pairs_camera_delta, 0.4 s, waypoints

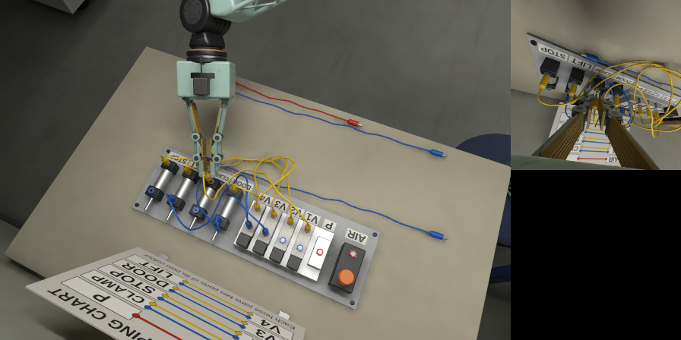R -113 -8 818, -2 97 23, 99 4 -10, 12. Camera 839, -8 -37 -92

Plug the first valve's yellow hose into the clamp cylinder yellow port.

position x=+1 y=+5 z=+12 rotation rx=-0.1 ry=+0.0 rz=+0.0 grip=-12
